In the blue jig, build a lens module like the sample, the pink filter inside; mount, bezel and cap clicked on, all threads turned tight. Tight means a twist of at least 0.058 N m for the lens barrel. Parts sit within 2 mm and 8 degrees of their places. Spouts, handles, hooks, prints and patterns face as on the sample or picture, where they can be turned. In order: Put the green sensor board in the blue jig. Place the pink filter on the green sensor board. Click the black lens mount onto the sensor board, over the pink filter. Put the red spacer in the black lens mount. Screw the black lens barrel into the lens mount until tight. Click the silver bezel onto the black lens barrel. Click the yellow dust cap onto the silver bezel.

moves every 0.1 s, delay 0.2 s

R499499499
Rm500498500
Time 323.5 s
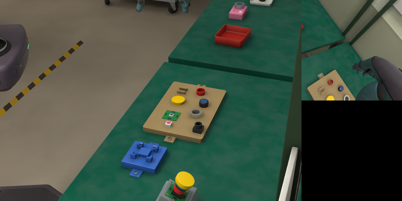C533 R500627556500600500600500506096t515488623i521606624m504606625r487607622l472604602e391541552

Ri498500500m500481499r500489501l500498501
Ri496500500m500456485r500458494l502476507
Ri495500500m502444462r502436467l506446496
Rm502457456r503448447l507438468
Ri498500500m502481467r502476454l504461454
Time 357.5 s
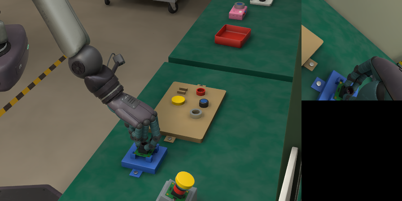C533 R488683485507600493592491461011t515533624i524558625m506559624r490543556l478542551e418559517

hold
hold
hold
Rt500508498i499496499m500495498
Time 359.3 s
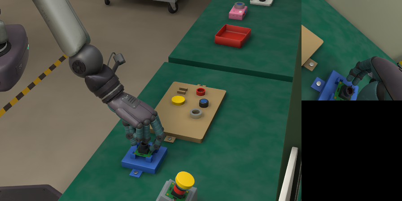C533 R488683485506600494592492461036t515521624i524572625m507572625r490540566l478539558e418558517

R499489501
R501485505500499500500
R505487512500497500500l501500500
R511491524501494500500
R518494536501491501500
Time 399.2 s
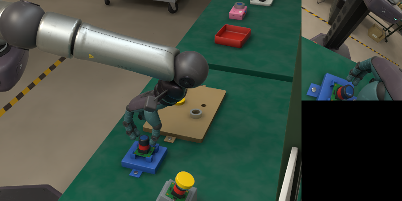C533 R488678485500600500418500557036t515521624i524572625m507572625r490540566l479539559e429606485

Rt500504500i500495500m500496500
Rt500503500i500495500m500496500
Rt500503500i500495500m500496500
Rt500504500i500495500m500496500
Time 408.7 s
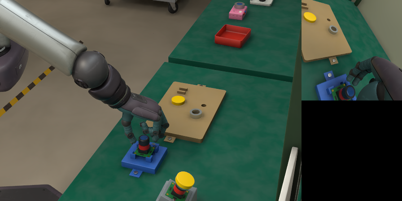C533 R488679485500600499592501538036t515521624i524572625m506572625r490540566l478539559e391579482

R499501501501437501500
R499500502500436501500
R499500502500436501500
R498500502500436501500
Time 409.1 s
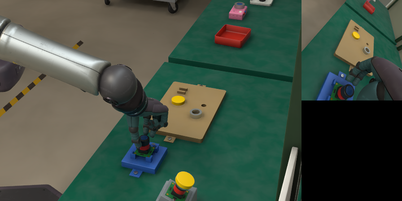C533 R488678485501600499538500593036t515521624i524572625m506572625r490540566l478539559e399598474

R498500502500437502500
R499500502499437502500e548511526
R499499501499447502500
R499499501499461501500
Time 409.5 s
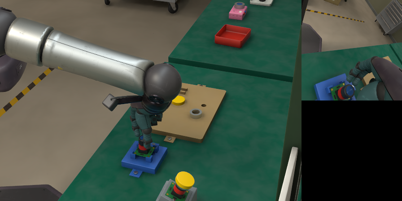C533 R488679485502600500460501592036t515521624i524572625m506572625r490540566l478539559e419606479

R499499501499478501500
R499499502499490501500
hold
R499499501500499500500
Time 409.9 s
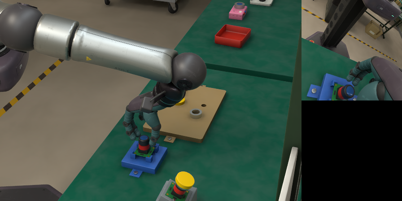C533 R488679485501600500419500559036t515521624i524572625m506572625r490540566l478539559e428607485

hold
hold
Rt500502500i500498500m500498500
Rt500504500i500496500m500495500
Rt500504500i500496500m500495500
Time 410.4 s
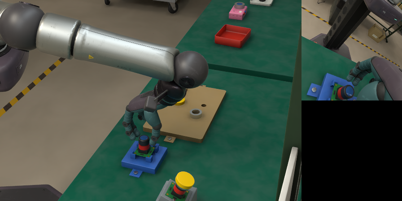C533 R488679485500600500417500556036t515521624i524572625m506572625r490540566l478539559e429607485

Rt500504500i500496500m500495500
Rt500503500i500496500m500495500
Rt500503500i500496500m500495500
Rt500503500i500496500m500495500
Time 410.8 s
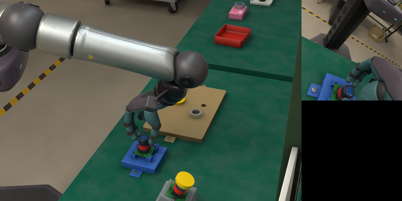C533 R488679485500600500417500556027t515525624i524568625m506567625r490540566l478539559e429607485

Rt500504500i500496500m500495500
Rt500499500i500496500m500500499
Ri500495500m500500499
Rt500505499i499499500m500496499
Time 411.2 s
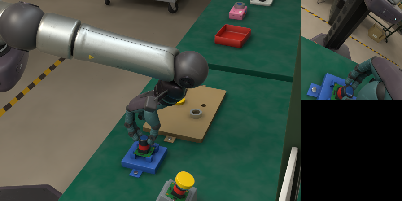C533 R488679485500600500417500556021t515527624i524563625m506562626r490540566l478539559e429607485

Rt501512498i499498499m500494499r500500497l501500498
Rt501511498
R499501501t501511498i500496499m500495498r500500497l501500497
R499503501t500510497m500494497r500500497
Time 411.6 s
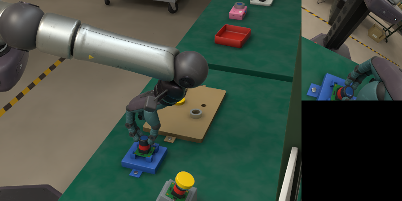C533 R488679485500600500417500556019t515527624i524562626m506561626r490540566l479539559e429607485

R498504501500506500500t500511497r500500497l500500498
R498503501500514500500t500512496i499496498m499494497r500500497l500500498
R499503501500529500500t501514496i499495498m499493497r500500497l500500498
R499503501500545500500t501515496l500501498e475504481
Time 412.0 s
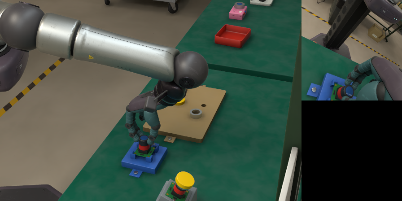C533 R488679485500600500418500558018t515528624i524562625m507561625r490540562l479540556e429607485

R499502501500557500500r500501497l500501498
R498502501501562500500l500501498
R498502500501564500500l500501498
R498502500501564500500
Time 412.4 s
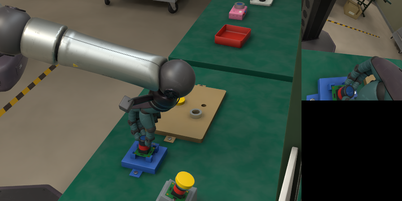C533 R488679485500600499454501589018t515528624i524561625m506560625r490540559l479540553e421607480

R498502501500564499500r500501499l500501499
R498502501500564499500e447468496
R498502501501564499500
R498502501501564499500m500493498r499502499
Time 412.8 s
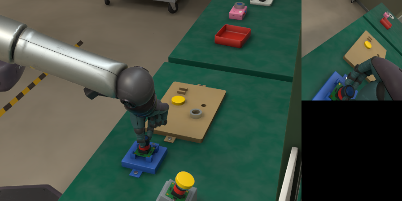C533 R488679485500600499531501595018t515528624i524561625m506561625r490541557l478541551e402599474

R497502501501564500500
R497503502500564500500
R497503502500557500500
R497503502500548499500
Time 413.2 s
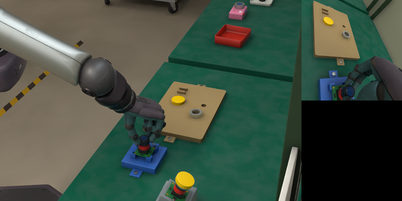C533 R489679485499600500589501545018t514529624i524561625m506561625r490543556l478542551e390583480

R497503502500541499500t504514497m500492497
R497503502500537500500
R497503502500534500500
R497503502500531501500
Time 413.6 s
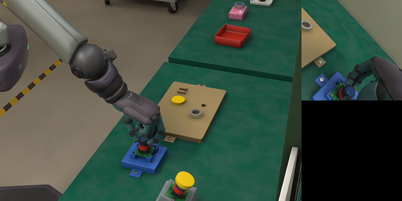C533 R488679485500600500598500483018t514529624i524562625m506562625r490543556l478542551e403563500

R497503502500529501500
R498503502500529501500t502512497i498493498m500491497
R498503502499530501500
R498503502499530501500
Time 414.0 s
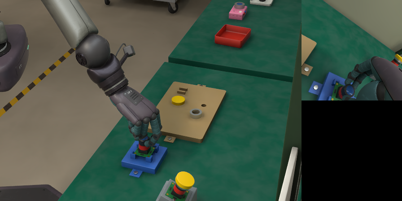C533 R488679485500600501584500446018t516530624i524563625m506562625r490543556l478542551e419556524

R498503502499530500500
R498503502500530500500e535531575
R498503502500536501500e536546580
R498503501500546501500
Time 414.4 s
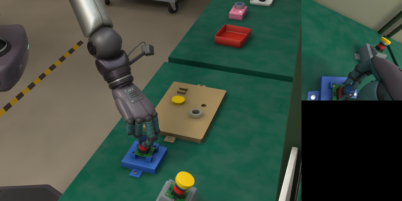C533 R488679485500600500558500419018t516530624i524563625m506562625r490543556l478542551e435560550

R499502502499554501500
R500502503499559500500t499513497e532580554
R500502502499562500500
R499502502500564500500
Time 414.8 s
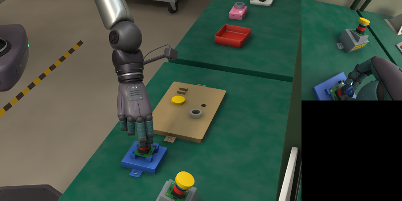C533 R488679485500600501510501400018t518529624i524563625m507561625r490543556l478542551e448580578

R499502501500564501500
R499502501500564501500
R499503501501564500500t499513496
R499502501501564500500
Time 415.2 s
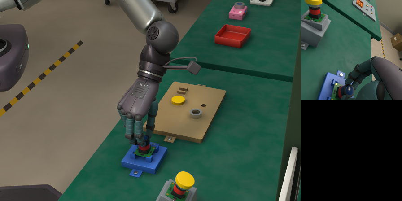C533 R488679485501600500437500422018t517529624i524563625m506561625r490543556l478542551e458602581

R499502501501564500500
R499502501501563500500e510514437
R498502501502557500500
R498502500502544500500
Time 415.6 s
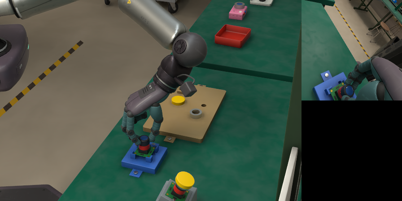C533 R488679485501600499400500491018t517529624i523563625m507561625r490543556l478542551e464609561

R498502500502528500500
R499502501501514500500
Rt499514496i500495498
hold
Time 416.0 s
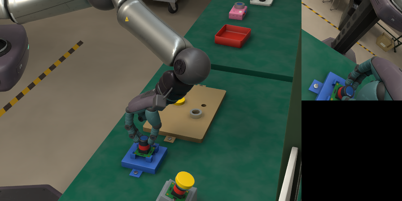C533 R488679485500600499412500547018t515528624i523562625m506561625r490543556l478542551e465611546

hold
R499501501t500511497i499496499m499494498
R499500501t500504499i499499500m500498499
Rt500499500i500501500m500501500
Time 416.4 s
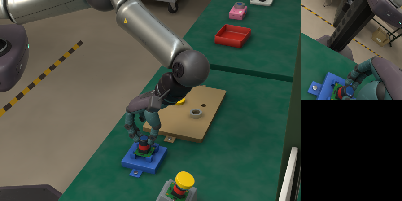C533 R488679485500600500414500551018t515528624i524561625m507561625r490543556l478542551e465611544

R499500501t500497500i500503500m500503500
R499499500t500495500i500505500m500505500
R499499500500499500500t500493500i500509500m500511500r500499502l500500502
R499498500500492500500t500495500m500509500r500498506l501498505
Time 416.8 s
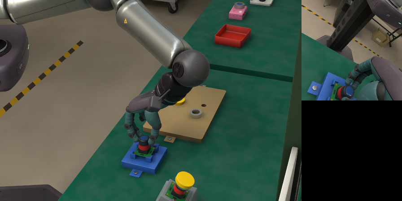C533 R488679485500600500414500551022t515526624i524564625m506563625r490543556l478542551e465611544

R499498500500483500500t500498500r500499504l501497505
R499499500500466500500r501497504l501498505e500501530
R499499500500451500500t500501500r500498504l500500503
R499499501499441500500l500500503
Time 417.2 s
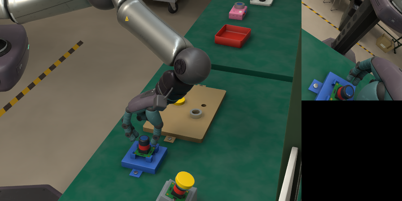C533 R488679485500600500408500539037t515521624i524572625m506572625r490541561l479540556e465611546

R499498501499437500500r500500502e490490563
R499499501499436500500r500501502
R499499500499436501500
R499499500499437501500
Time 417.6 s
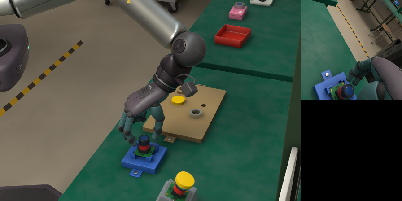C533 R488679485501600500405501468036t515521624i524572625m506572625r490539564l478539559e464608564

R499499500499437500500
R499499500499437500500
R498499500499437500500
R498500500499437500500
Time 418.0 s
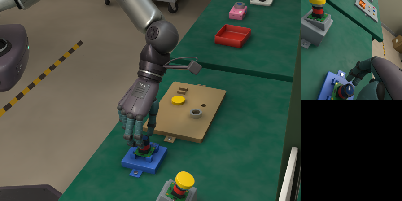C533 R488679485500600501456501410036t515521624i524572625m506572625r490540566l478539559e457599582

R498501499499440499500
R499499500499449499500
R500497500499459498500
R501497500500466499500
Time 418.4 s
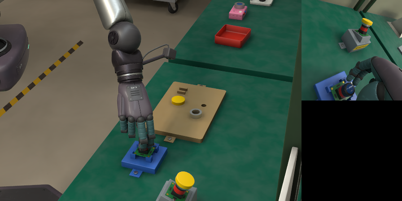C533 R488680485499600501531501405036t515521624i524572625m506572625r490540566l478539559e446574573

R500498500500469499500
R500498500500470499500
R500497500501471499500
R500497500501472499500
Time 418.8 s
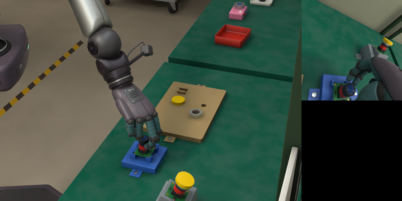C533 R488680485499600500568501427036t515521624i524572625m506572625r490540566l478539559e432559546

R500497499501472499500
R499498500501471499500
R499499499501468499500
R499498499501466499500e452527430
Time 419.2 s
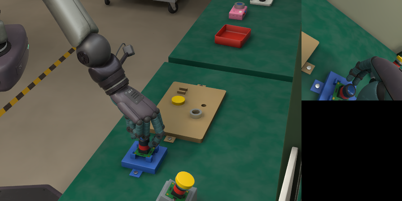C533 R488679485499600499590501456036t515521624i524572625m506572625r490540566l478539559e417556521

R499498499501464499500
R500498500501457499500
R500498500501447499500e465558437
R499498498501441499500
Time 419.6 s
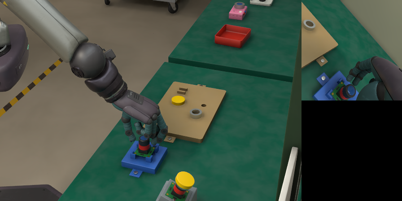C533 R488679485499600499600501498036t515521624i524572625m506572625r490540566l478539559e400564498

R499499498501438499500
R499500500501437500500
R499500500501437501500
R499500501501437501500
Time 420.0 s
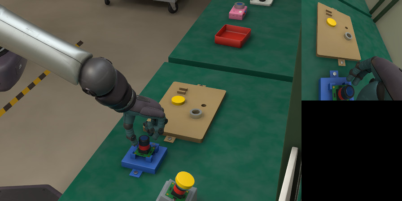C533 R488679485500600499576501565036t515521624i524572625m506572625r490540566l478539559e391585479

R498500502501437501500
R498500502500436501500
R499500502500436501500
R499500502500436502500
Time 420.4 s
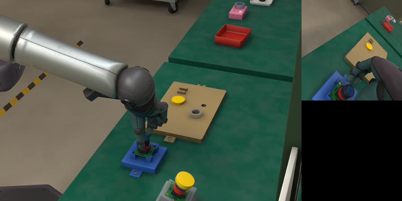C533 R488679485501600500507500600036t515521624i524572625m506572625r490540566l478539559e405600475

R499500502499438502500
R499499502499449502500e533507521
R499499501499463501500
R499499501499479501500
